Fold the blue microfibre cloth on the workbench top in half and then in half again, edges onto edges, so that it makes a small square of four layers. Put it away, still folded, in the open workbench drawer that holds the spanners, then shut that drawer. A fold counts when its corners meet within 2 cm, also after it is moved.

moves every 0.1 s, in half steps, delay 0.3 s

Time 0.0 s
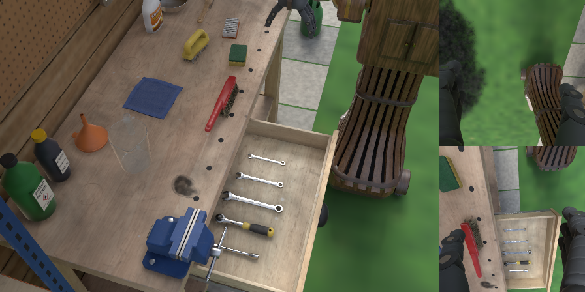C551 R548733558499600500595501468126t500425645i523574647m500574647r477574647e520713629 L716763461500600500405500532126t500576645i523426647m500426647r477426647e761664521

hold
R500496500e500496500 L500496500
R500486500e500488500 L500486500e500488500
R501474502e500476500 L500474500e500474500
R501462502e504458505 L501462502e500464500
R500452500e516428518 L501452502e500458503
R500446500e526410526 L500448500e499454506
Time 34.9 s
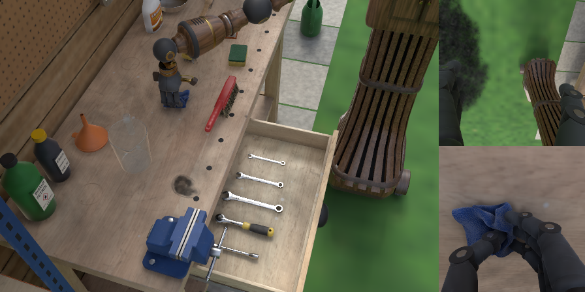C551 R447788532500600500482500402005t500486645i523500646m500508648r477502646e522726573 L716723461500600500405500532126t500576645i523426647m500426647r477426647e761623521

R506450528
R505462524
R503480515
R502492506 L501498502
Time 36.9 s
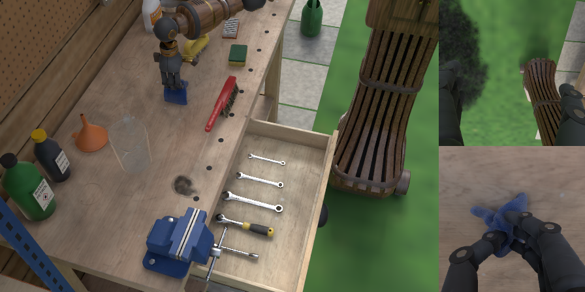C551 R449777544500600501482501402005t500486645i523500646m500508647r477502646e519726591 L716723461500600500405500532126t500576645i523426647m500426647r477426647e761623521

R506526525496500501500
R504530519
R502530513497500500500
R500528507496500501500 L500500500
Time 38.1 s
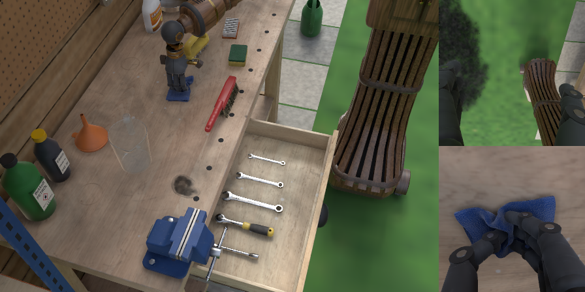C551 R451789553499600496482496402004t500486644i523500646m500508647r477502646e519725607 L717723461500600500405500532126t500576645i523426647m500426647r477426647e761623522

Rt500484501i500525501m500520500r500524501
Rt500482501i500522501m500519500
R499506498t500483501i500523500m500519500r500521500
Rt500486500i500519499m500515499r500517499
Rt500489500i500516499m500511499r500514499
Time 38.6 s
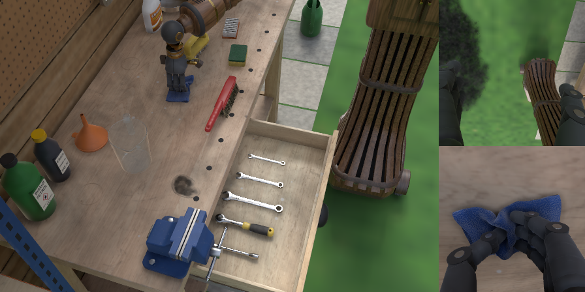C551 R451790553499600496482496402015t500482644i523511646m500515647r477513646e519725607 L716723461500600500405500532126t500576645i523426647m500426647r477426647e760623521

Ri500511499m500507499
Rt500502499i500499500m500499500r500500501
Rt500516497i500488500m500490500r500489500
Rt500527492i500481498m500483498r500482498
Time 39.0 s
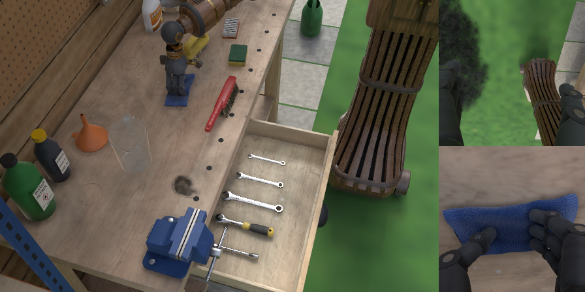C551 R451790553499600497482496402047t500468644i523533646m500533646r477533646e519726607 L716723461500600500405500532126t500576645i523426647m500426647r477426647e761623521

Rt500531489i500481497m500482497r500481497
R501502502t500521492i500486497m500486497r500486497 L500498503
R501502502t500508498i500492499m500492499r500492499
R500502497500500500500t500498504i500497501m500496500r500497501
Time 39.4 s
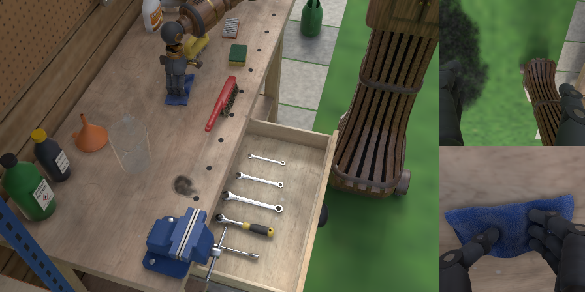C551 R451790553499600497482497402032t500478642i523528645m500528645r477528646e519726607 L716723460500600500405500532126t500576645i523426647m500426647r477426647e761623521

R499500496t500495505i500500502m500497501r500500502
Rt500494505i500501502m500498501r500501502
hold
R501504502
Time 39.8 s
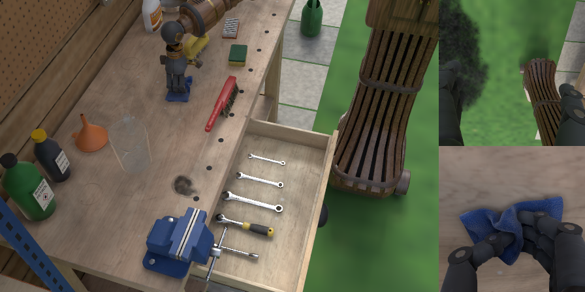C551 R451790553499600496482496402008t500493638i523516644m500519644r477516644e520726607 L716723461500600500405500532126t500576645i523426647m500426647r477426647e761623521

Rt500497502
R500504503t500497502i500501501m500499501r500501501
Rt500496502m500500501r500502501
R501508502
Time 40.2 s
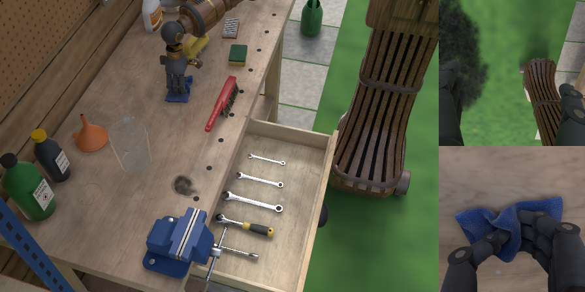C551 R451790553499600496482496402013t500488642i523516645m500518646r477516645e520726607 L716723461500600500405500532126t500576645i523426647m500426647r477426647e761623521

R501510502499500498500
R500510500
R500510500500500500500
hold
L498498501
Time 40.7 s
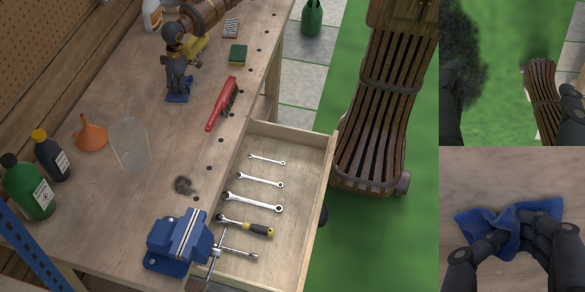C551 R451790553499600496482496402015t500486643i523517646m500518646r477517646e519726607 L716723461500600500405500532126t500576645i523426647m500426647r477426647e761623521

R502510499t500498501
R501510502
hold
hold
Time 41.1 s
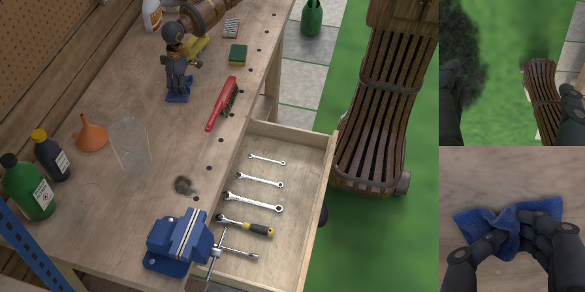C551 R451790553499600496482495402015t500485643i523516646m500518646r477517646e519726607 L717723461500600500405500532126t500576645i523426647m500426647r477426647e761623522

Ri500501501
R500510500502500499500t500489503i500509502m500508502r500509502
Rt500474503i500523502m500522502r500523502
R500510500502500499500t500464502i500526502m500526501r500530501
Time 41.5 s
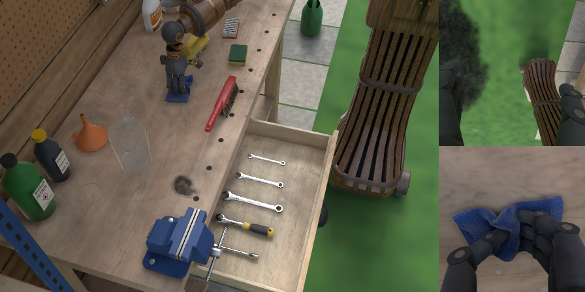C551 R451790553499600496482495402015t500485643i523517646m500518646r477517646e519725608 L716723461500600500405500532126t500576645i523426647m500426647r477426647e760623521

R502512499t500465500i500528499m500527499r500528499
Rt500468498i500525497m500524497r500524498
Rt500471497i500521497m500520497r500518498
R499512506t500473497i500515497m500515497r500513498
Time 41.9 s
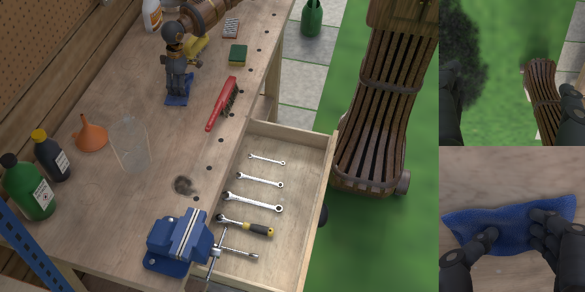C551 R451790553499600496482496402051t500468646i523536648m500536648r477537648e519726607 L717723461500600500405500532126t500576645i523426647m500426647r477426647e761623521

Rt500478497i500509498
R500510503t500483497i500504499m500504499r500504499 L498496501
R499510496t500502501i500497502m500497502r500500501 L499498498
Rt500519503i500490503m500490503r500492502
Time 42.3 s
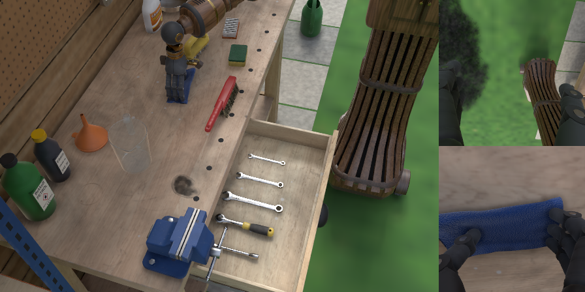C551 R451790553499600497482497402096t500444644i523558645m500558645r477557645e520726607 L716723461500600500405500532126t500576645i523426647m500426647r477426647e761623521

Rt500533501i500484502m500484502r500485502
Rt500544498i500480501m500480501r500480501
Rt500541495i500483500m500482500r500482500
R498510497t500528496m500489500
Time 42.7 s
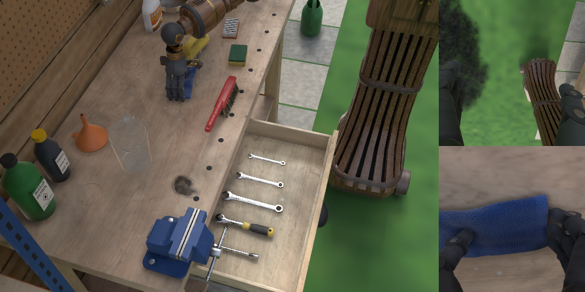C551 R451790553499600498482498402097t500440643i523555646m500554646r477556646e520727606 L716723461500600500405500532126t500576645i523426647m500426647r477426647e761623522

Rt500512498i500494499m500494499
Rt500510499i500487498m500487498r500487498 L499500498
R498504501t500503501i500490499m500490499r500489499 L500500500
R500504500t500500502m500493500r500493500
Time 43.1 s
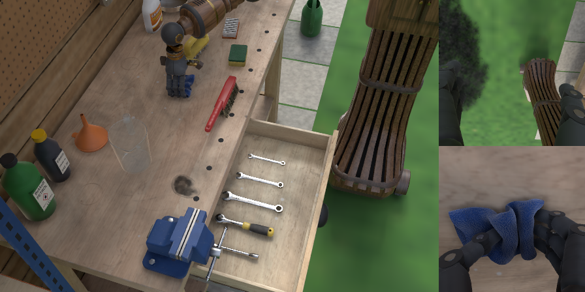C551 R451791553499600498482498402039t500479641i523537647m500536647r477537647e520727606 L716723461500600500405500532126t500576645i523426647m500426647r477426647e761623522

R501504502m500497500r500497500
Rt500497502 L497500500
R498506501t500496502m500498500
Rr500499500 L499500498
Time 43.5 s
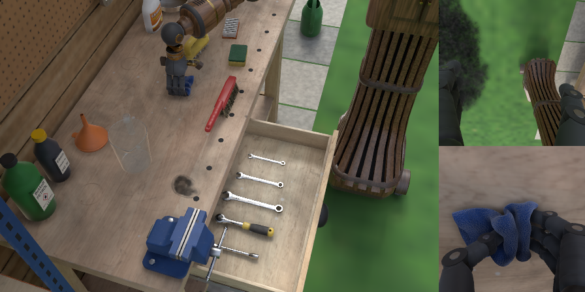C551 R451791553499600497482497402027t500483641i523527646m500527646r477527646e520726606 L717723461500600500405500532126t500576645i523426647m500426647r477426647e761623522

R498504504t500495503i500500501m500499501
R498498504t500490504i500503501m500503501r500503501
R500492503t500481504i500510501m500510501r500510501
R500490500t500477502i500513500m500514499r500514500
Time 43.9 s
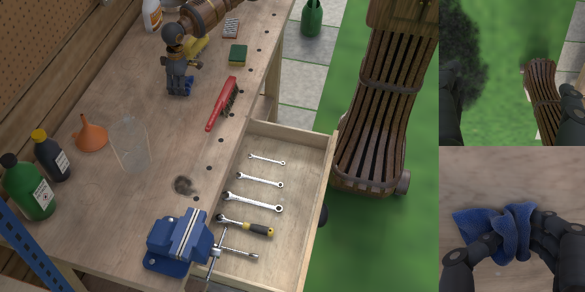C551 R451791553499600497482497402027t500483642i523527646m500527646r477527646e520726606 L716723460500600500405500532126t500576645i523426647m500426647r477426647e760623521

R500492500t500478501i500512500r500512500
R500494497t500482500
R500496500t500487499m500503500
Rt500493499
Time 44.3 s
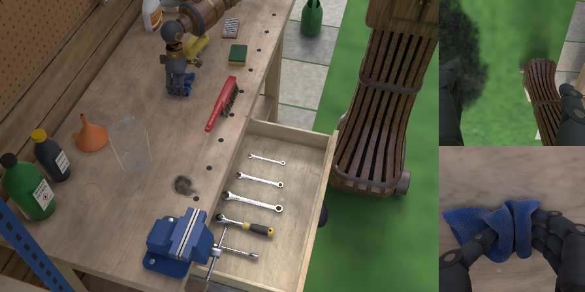C551 R451789553499600497482497402053t500466645i523536647m500537647r477537647e519725607 L716723461500600500405500532126t500576645i523426647m500426647r477426647e761623521

R498496501t500500499 L500498503
R499496496t500505500i500498500m500498500r500498500 L502500499
R501496494t500512500i500495500m500494500r500495500
R502494496t500517498i500491499m500491499r500491499
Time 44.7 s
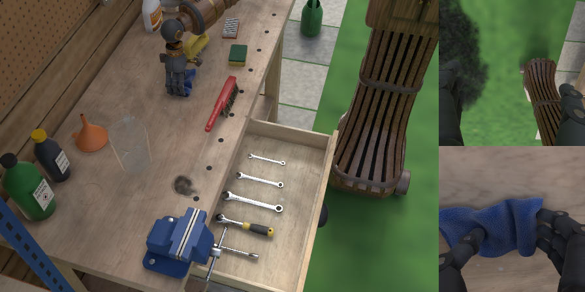C551 R451788554499600497482497402072t500452645i523541647m500542646r477541647e519725608 L716723461500600500405500532126t500576645i523426647m500426647r477426647e761623521

R500490500t500514499
R500488503t500508499i500493499m500493499r500493499
R500486503i500495500m500495500r500495500
R501486504i500496500m500495500r500496500
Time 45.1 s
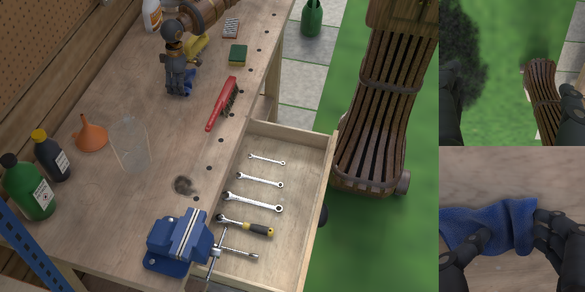C551 R451787553499600497482497402054t500464644i523536646m500535646r477536646e519725607 L716723460500600500405500532126t500576645i523426647m500426647r477426647e761623521

R500484503t500500501m500497501
R500484500t500490501i500509501m500510501r500509501
R500488500t500488501i500512501m500513501r500512501
R501494502 L501498502
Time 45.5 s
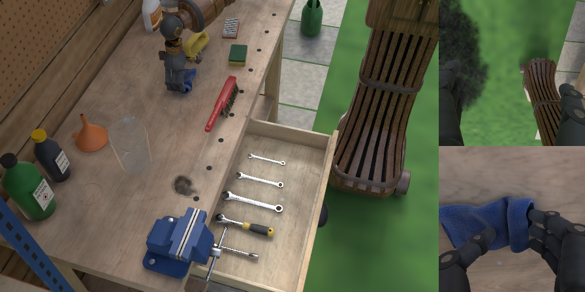C551 R451784553499600497482497402043t500469644i523530646m500529646r477530646e518723608 L716723461500600500405500532126t500576645i523426647m500426647r477426647e761623521

hold
R500500503 L497500500
hold
L499500498
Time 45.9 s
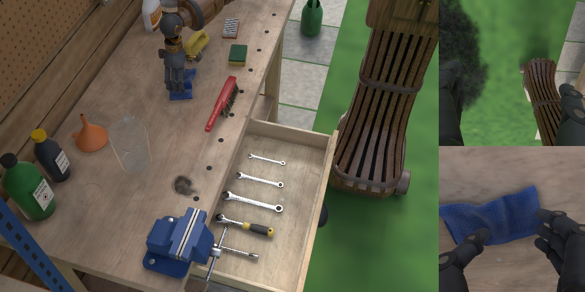C551 R451782553499600497482497402064t500459645i523540647m500540647r477540647e518721609 L717723461500600500405500532126t500576645i523426647m500426647r477426647e761623522

hold
hold
R502500513500496500500t500502500i500498500m500498500r500498500
R503504525503492500500t500510500i500490500m500490500r500490500
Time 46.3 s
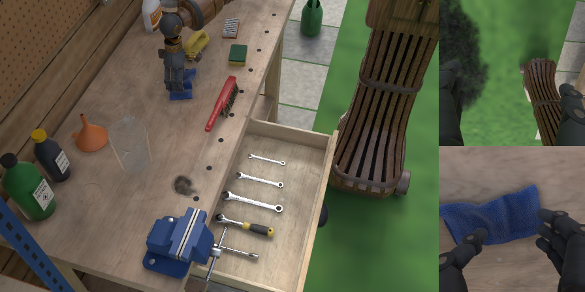C551 R451783553499600497482497402067t500457645i523541647m500542647r477541647e518721609 L716723460500600500405500532126t500576645i523426647m500426647r477426647e760623521

R506504535503490500500t500512500i500488500m500488500r500488500
R508506541502490499500t500512500i500488500m500488500r500488500 L500498503
R507506537502490499500t500504500i500498500m500498500r500498500
R505512524502492499500t500514497i500493498m500493498r500493498
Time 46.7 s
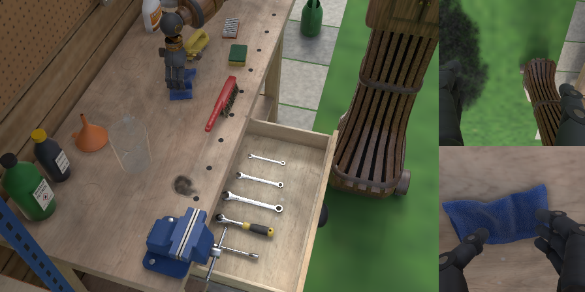C551 R451783556499600498486498401058t500461645i523537647m500537647r477537647e518719611 L716723460500600500405500532126t500576645i523426647m500426647r477426647e761623521

R503518510500496500500t500502500i500498500m500498500r500498500
R501522504496498501500t500513497i500492499m500492499r500492499
R501524504t500498502i500500501m500499501r500500501
R501524504496500501500t500498501
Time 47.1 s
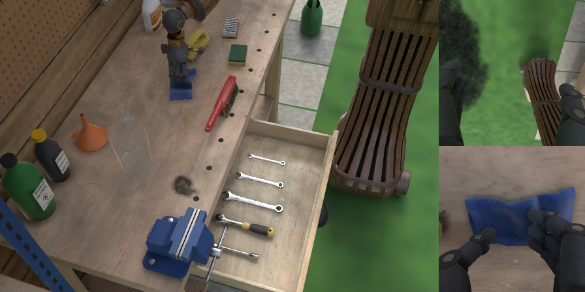C551 R453786563500600499492499400039t500472644i523528646m500528646r477528646e517712618 L716723461500600500405500532126t500576645i523426647m500426647r477426647e761623521

R501514502i500502500
R501506504t500496501
Rt500495501m500502500
Ri500501500
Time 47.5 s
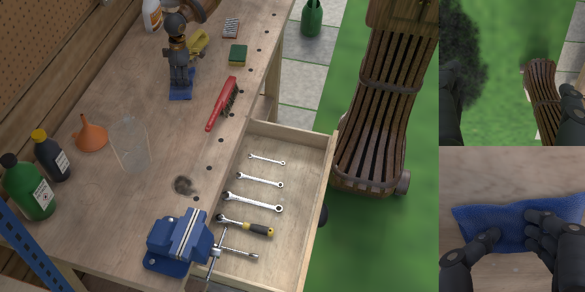C551 R453790563499600496493496400032t500475644i523525647m500525646r477525646e517712619 L716723461500600500405500532126t500576645i523426647m500426647r477426647e761623521

Rt500494501
R501506502t500501501i500497500m500497500r500496500
Rt500503501i500496500m500496500r500495500
Rr500495500
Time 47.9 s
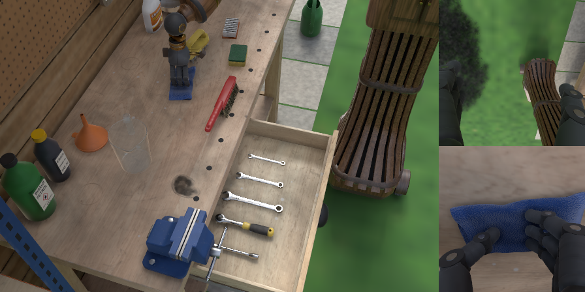C551 R453790564499600496493496400034t500474644i523526646m500526646r477526647e517711619 L716723460500600500405500532126t500576645i523426647m500426647r477426647e761623521

Rt500504501i500496501m500496501r500495500
Rt500504500i500496500m500496500r500495500
Rt500505500i500496500m500495500r500495500
Rt500505500i500495500m500495500r500495500
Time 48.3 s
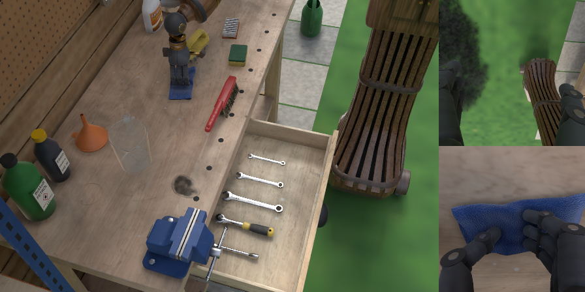C551 R453790564499600496493496400029t500476645i523523646m500523646r477522647e517711619 L716723460500600500405500532126t500576645i523426647m500426647r477426647e760623521

Rt500505500i500495500m500495500r500495500
Rt500505500i500495500m500495500r500495500
Rt500505500i500495500m500495500r500494500
Rt500505500i500495500m500495500r500494500
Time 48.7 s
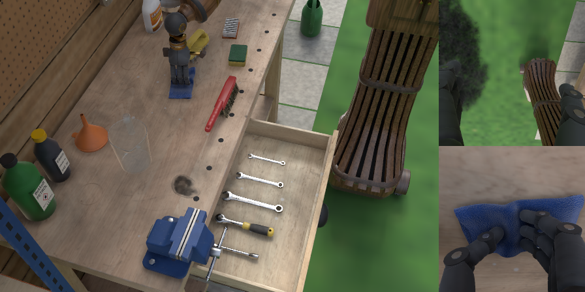C551 R453790564499600496493496400020t500480645i523519647m500518647r477517647e517711619 L717723461500600500405500532126t500576645i523426647m500426647r477426647e761623522

Rt500505500i500495500m500495500r500494500
Rt500505500i500495500m500495500r500494500
R498508501t500505500i500495500m500494500r500494500
Rt500501500i500495500m500494500r500494500 L499500498
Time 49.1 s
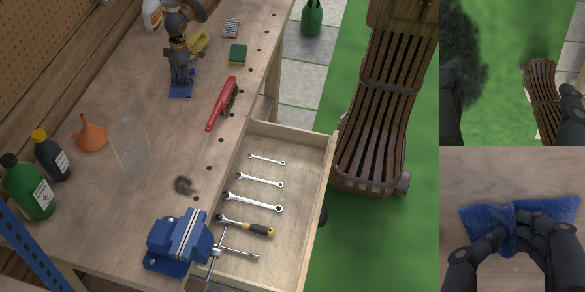C551 R453790563499600496493496400011t500484645i523514647m500514647r477512647e517711619 L716723461500600500405500532126t500576645i523426647m500426647r477426647e761623522

Ri500494500m500493499r500493499
Ri500494500m500492499r500493499
Ri500494499m500491498r500493499
Ri500493499m500497498
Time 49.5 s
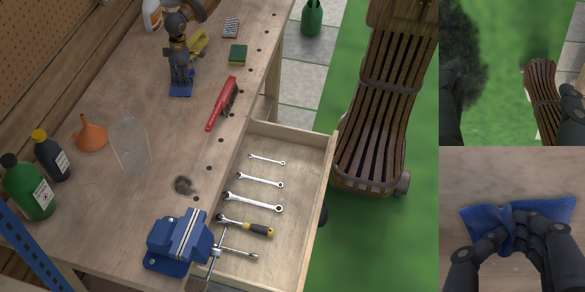C551 R453790563499600496493496400008t500486646i523509647m500511648r477507648e517711619 L717723461500600500405500532126t500576645i523426647m500426647r477426647e760623521

Rt500504499i500498499m500495498r500497499 L497498502
Rt500508497i500497498m500494497r500496497
Rt500509496i500497498m500493497r500495497
hold
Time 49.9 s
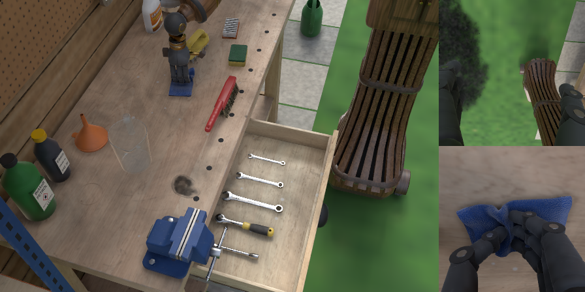C551 R453790563499600496493496400007t500484646i523505647m500508648r477504648e517711619 L717723461500600500405500532126t500576645i523426647m500426647r477426647e761623521

Rt500509497
L498498501
R501508504
R501508502
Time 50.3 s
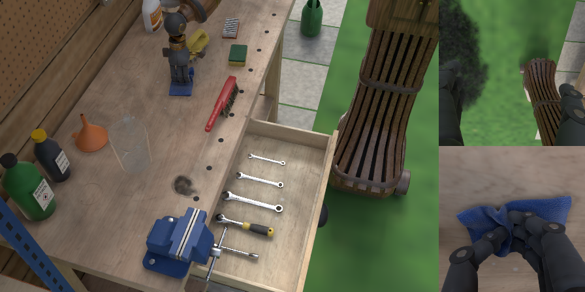C551 R453790563499600496493496400005t500486645i523504646m500509647r477503647e517712619 L716723460500600500405500532126t500576645i523426647m500426647r477426647e761623521

hold
hold
R500484500503500498500
R500460500506500495500
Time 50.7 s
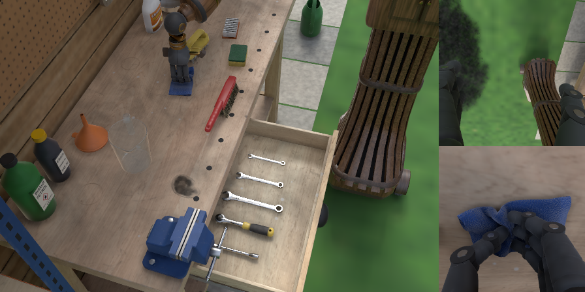C551 R453790564499600496493496400005t500486645i523504646m500509647r477503647e517712620 L716723461500600500405500532126t500576645i523426647m500426647r477426647e761623521

R501442504512500496500
R501434509519500499500
R501436512522500499500
R502448503522500499500
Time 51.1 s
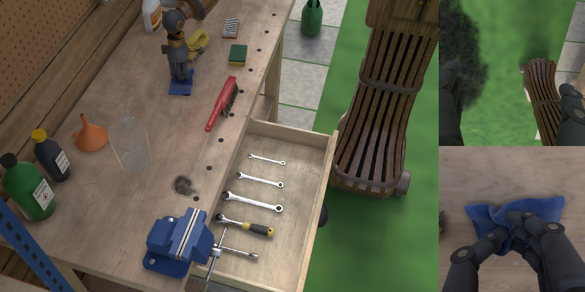C551 R453784564501600499493499400005t500486645i523503646m500509647r477502647e517710619 L716723461500600500405500532126t500576645i523426647m500426647r477426647e761623521

R501474484510500500500
R499498464496500501500
R498516452491500501500
R497526448491500501500
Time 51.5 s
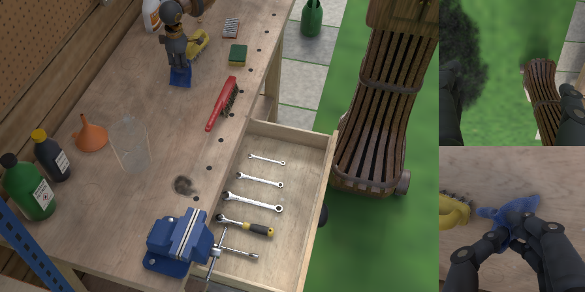C551 R453772565501599514493514401005t500486645i523502646m500509647r477502646e516711615 L716723461500600500405500532126t500576645i523426647m500426647r477426647e761623521

R497534445491500501500
R497536448 L501500502
R499536454496498501500
R498536457494498502500
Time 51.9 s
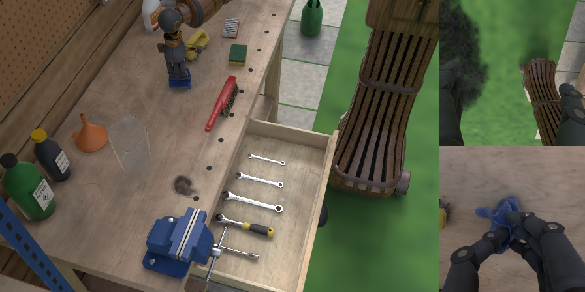C551 R452776554501600507493508401005t500486645i523502646m500509647r477502646e517720607 L716723461500600500405500532126t500576645i523426647m500426647r477426647e761623521

R496536461494500502500 L499500498
R497532462493500500500
R500520466
R501510470497500502500
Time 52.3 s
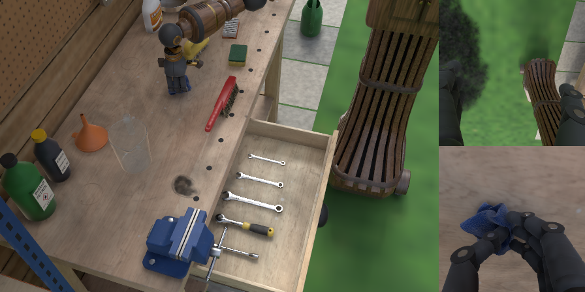C551 R452783545500600504493504400005t500486645i523502646m500509647r477502646e520728595 L716723461500600500405500532126t500576645i523426647m500426647r477426647e760623522

R500506480
R499504491
hold
R500502500
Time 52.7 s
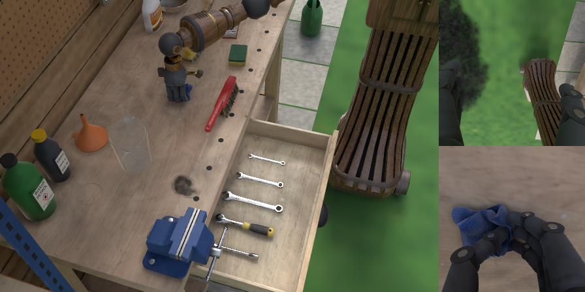C551 R451788537500600500493500400005t500486645i523503646m500509648r477502646e522731587 L716723461500600500405500532126t500576645i523426647m500426647r477426647e760623521

hold
hold
R499496498
R499490496
R499486496
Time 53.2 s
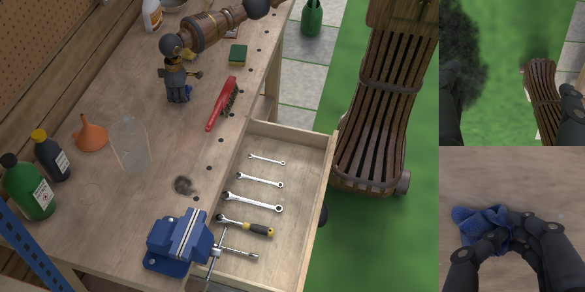C551 R451788537499600500493500400005t500486645i523503646m500509648r477502646e522731586 L716723461500600500405500532126t500576645i523426647m500426647r477426647e761623521

R499484496
R500488497
hold
hold
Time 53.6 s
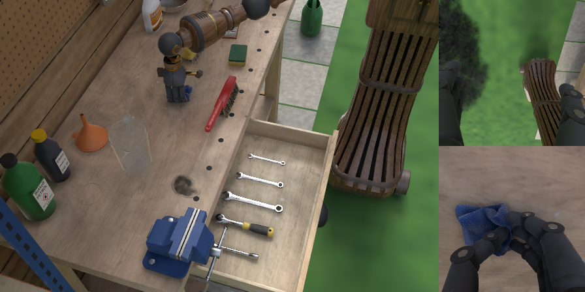C551 R451786536500600500493500400005t500486645i523502646m500509648r477502646e522731585 L716723461500600500405500532126t500576645i523426647m500426647r477426647e761623521

R500498503
L500498503
hold
L502500499
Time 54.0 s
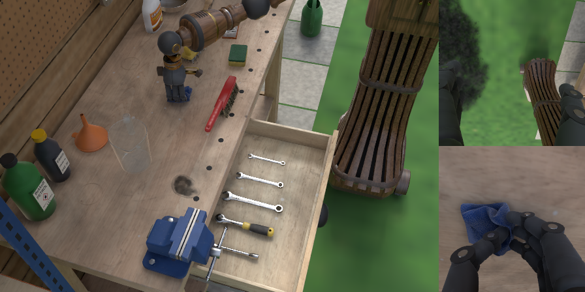C551 R451785536500600500493500400005t500486645i523502646m500509648r477502646e521730585 L716723461500600500405500532126t500576645i523426647m500426647r477426647e761623521

hold
hold
hold
R500500503500504500500
